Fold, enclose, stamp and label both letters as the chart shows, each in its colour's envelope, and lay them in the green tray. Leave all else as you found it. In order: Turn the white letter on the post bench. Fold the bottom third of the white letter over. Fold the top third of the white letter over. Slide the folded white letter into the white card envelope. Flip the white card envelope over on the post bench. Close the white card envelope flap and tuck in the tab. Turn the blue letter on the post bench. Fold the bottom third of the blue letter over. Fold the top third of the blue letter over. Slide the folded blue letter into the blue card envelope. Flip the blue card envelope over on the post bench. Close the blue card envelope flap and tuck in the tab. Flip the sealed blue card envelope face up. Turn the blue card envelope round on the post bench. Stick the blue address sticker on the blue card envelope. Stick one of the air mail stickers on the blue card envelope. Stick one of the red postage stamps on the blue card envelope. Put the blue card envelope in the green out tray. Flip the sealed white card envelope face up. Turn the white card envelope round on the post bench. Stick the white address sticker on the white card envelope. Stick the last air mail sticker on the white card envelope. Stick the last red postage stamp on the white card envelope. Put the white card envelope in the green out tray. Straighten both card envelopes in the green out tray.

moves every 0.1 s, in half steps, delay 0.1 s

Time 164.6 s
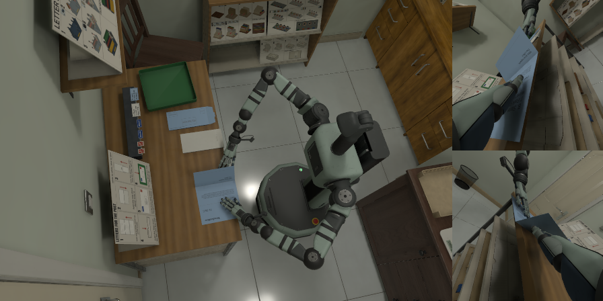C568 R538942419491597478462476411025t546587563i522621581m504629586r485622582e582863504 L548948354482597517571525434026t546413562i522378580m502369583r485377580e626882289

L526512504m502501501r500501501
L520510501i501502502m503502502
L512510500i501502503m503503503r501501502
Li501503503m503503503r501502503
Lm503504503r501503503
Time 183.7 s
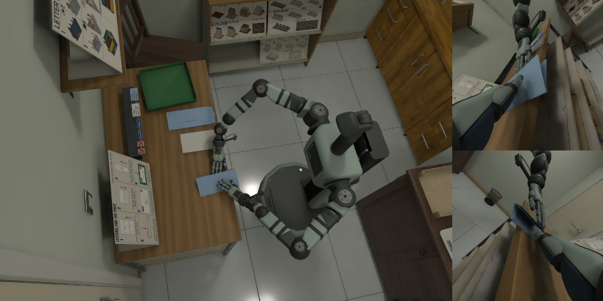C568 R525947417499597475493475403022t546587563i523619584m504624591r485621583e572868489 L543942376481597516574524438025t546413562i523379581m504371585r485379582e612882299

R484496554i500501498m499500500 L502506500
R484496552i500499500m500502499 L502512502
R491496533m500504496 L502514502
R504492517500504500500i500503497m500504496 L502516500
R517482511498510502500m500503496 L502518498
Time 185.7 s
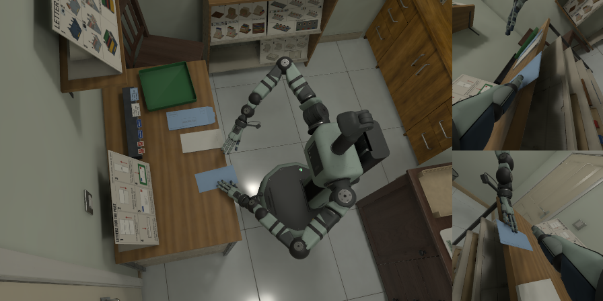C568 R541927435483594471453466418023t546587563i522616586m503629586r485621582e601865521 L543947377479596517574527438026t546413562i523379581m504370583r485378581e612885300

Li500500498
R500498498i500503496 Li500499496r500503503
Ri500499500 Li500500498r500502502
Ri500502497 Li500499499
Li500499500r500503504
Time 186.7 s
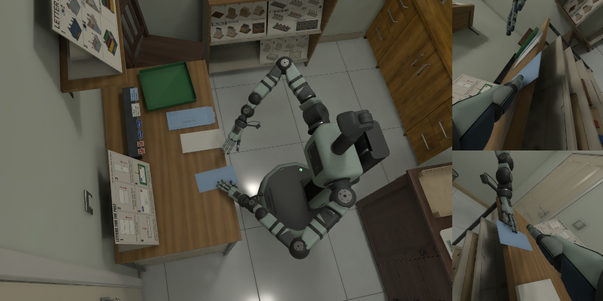C568 R541926435483594471453466418035t563566577i521608594m504619595r486602596e601865521 L543947377479596517574527438026t546413562i523378580m504370584r485378581e612885300

Rt452424527m501474511r506432464 Lr500504504
Rt457449512i500489505m500482504r504468461 Li499502501m500508509r500504505
Rt469471500i500495502 Li499502502m500509509
Rt488488497 Lm500509510
Rt493495498r500500495 Li500500501r500504504
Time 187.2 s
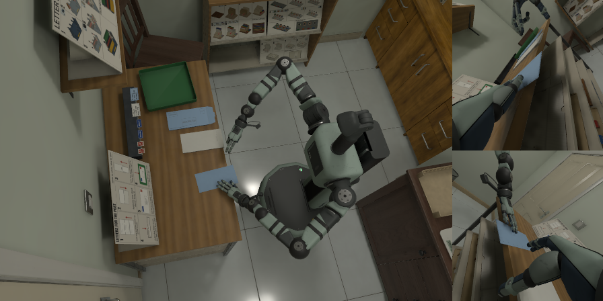C568 R541926435483594471453466418081t516491604i520590604m505590605r492534560e601865521 L543947377479596517574527438025t546413562i522380581m504371585r485379582e612885300

Li500501501r500503503
R502500498498500500500t498505501i500495501m500498500 Li500501502
R507504493489498504500t499509501i500492501m500494500
R514510490476494511500t500512501i500489501m500491500
R520516487463490515500t500512500i500489500m500490500 Li500503503m499509509
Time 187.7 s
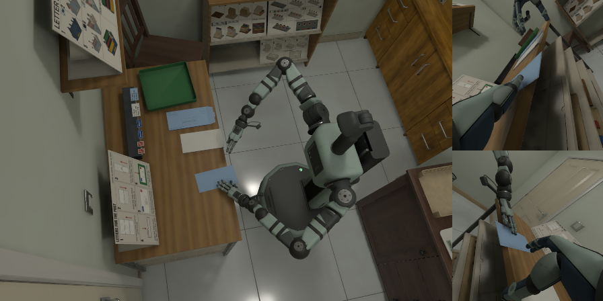C568 R543927433481590462456457421072t513498604i520581605m505584605r492534556e603868522 L543947377479596518573528438025t546413562i522379581m504371585r485379582e612885300

R524520485453490517500t500511500i500489500m500489500 Li500504504
R526522486449490519500t500511500i500489500m500489500 Li500503503
R525524483448488521500t500512500i500489500m500488500 Li500501500m500508508r500502502
R525526481448488521500t500512500i500489500m500489500
R525526479448488521500t500511500i500489500m500488500
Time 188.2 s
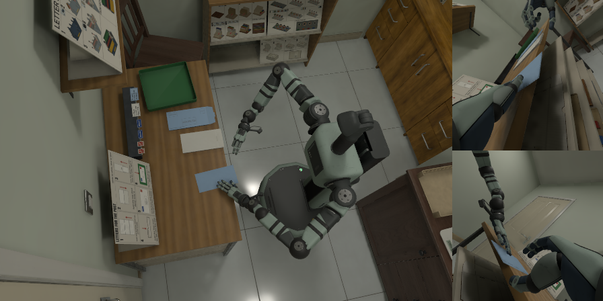C568 R548933428473560425474420446039t513515604i520565605m505567605r492534556e596880518 L543947377479596518574528438025t546413562i522380581m504371585r485379582e612885300

R520528475448486521500t500503500i500495500m500489500 Li500500501
R515530468450486521500t500502500i500495500m500495500 Li501500500
R505528464457488518500i500499500e487628421 Li500501501r500502502
R497524465464490513500t500507499i500496499m500498499r500500499e509618427 Lm499509508
R491522466470492510500t499500500i500499500m500499500r500500499e525612429
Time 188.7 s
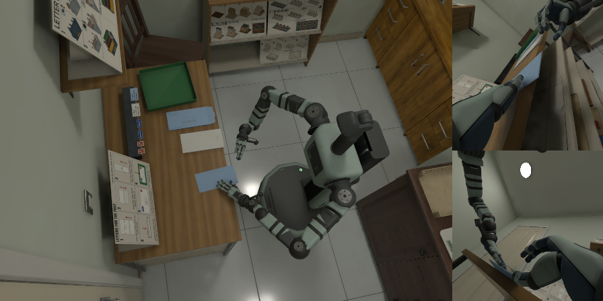C568 R551939420476519405494402482025t513521604i520557605m505559605r492534556e589911499 L543947377479596518573528438025t546413562i523380581m504371585r485379582e612885300

R483518463478496509500t500501500r500499500e531596430 Lm499509509r500502502
R479514465485498506500t501510498i499494499m500495499r500500499e527578429 Lm499510509
R479508467492500503500t500500501i500500501m500499500r500500501e517550442
R480502469496500501500t501505499i500498499m500498499r500501500e506526460 Lm499510510
R482498471t500495501i500503501m500502501r500500501e500512474 Li500501502m499508509r500502503
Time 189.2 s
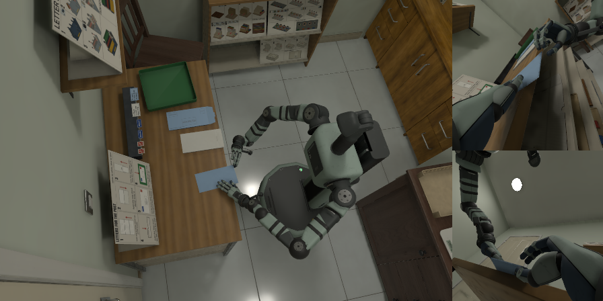C568 R546942412478506403499400495016t513526604i520554605m505555604r492534555e595927485 L543947377479596518573527438025t546413562i522380581m504371585r485379582e612885300

R482498471t500497500i500502500e499508480
R484498473e497506479 Lm499510510r500502502
R487498478e497504481 Lr500502502
R492498487 Li500501501r500501501
Lr500501502
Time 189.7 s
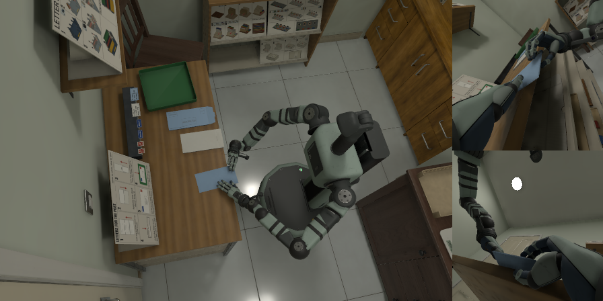C568 R541941405478505403499400495022t513522604i520556605m505557605r492534556e594930479 L543947377479596518573527438025t546413562i522379582m504371585r485379582e612885300

hold
Li500501501m499510510
Rt500502500i500498500m500498500 Lr500501501
Rt500505500i500495500m500495500
Lr500502502
Rt500504500i500495500m500495500 Lr500501500
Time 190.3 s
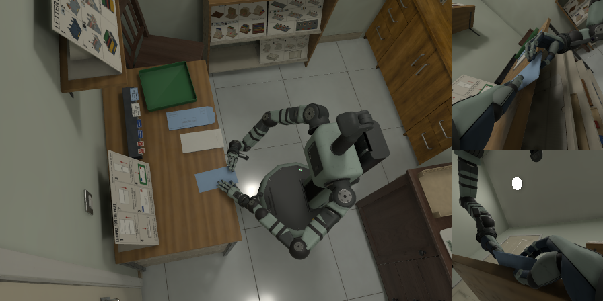C568 R541942405478505403499400495019t513524604i520555605m505555605r492534556e594930479 L543947377479596518573528438025t546413562i522380581m504371585r485379583e612885300

Rt500504500i500495500m500495500 Li500501501m499510510
Ri500495500m500495500 Lm499510510
Rt500504500i500494500m500495500 Lr500500499
Rt500504500i500494500m500495500 Lr500500499
Rt500504500i500499499m500500499 Lr500500499
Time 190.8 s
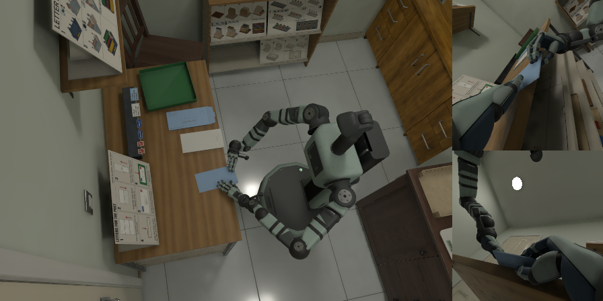C568 R541941405478505403499400495006t513530604i520548606m505548606r492534556e594930479 L543947377479596518573528438025t546413562i522380582m504371586r485379583e612885300

Rt500504500i500500499 Lr500500498
Rt500504500m500501499 Lr500500498
Ri500499500 Lr500500497
Rt500503498i499496499m500497499r500500499 Lm499510509r500499496
Rt501508497i498493498m500495498r500500498 Lr500499496
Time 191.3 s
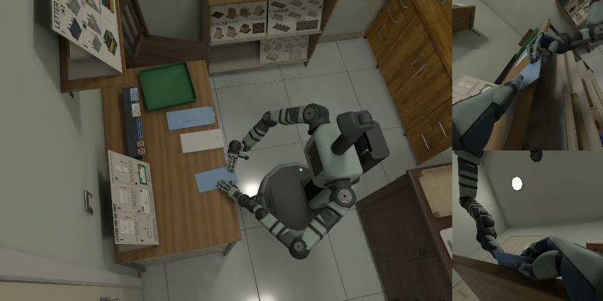C568 R541942405478505403499400495001t513535605i521548606m505548605r492534556e594930479 L543947377479596518573528438025t546413562i522380581m504371586r485378582e612885300

Rt501511495i498491497m500493497r500500497 Lr500499497
L507510497m499511510r500499500
Rt501511495r500500498 L511496494r500498500
Rr500500498 L516476488
Rt501510496i498492497m499494497r500500498 L521456481m500511510r500502503
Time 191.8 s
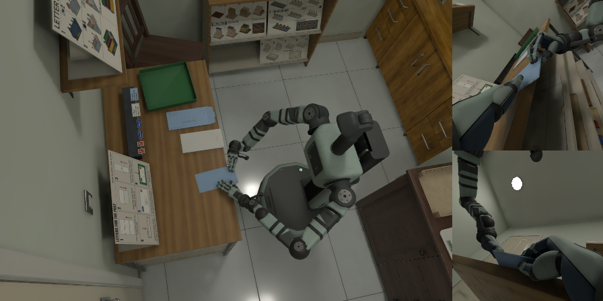C568 R541941405478505403499400495000t513536603i520547606m506547605r492534552e594930479 L544946376480597517574526438023t546413562i522380582m503374588r485376579e613883299

Rr500500498 L524442473498496498500i500499499
L527436455500492500500m501497498e544474464
R504496501r500500498 L531436438502490502500m501492493e561476456
R512486502 L535440430503490505500m500492493
R523474505e497476550 L535440430503488505500m500493493
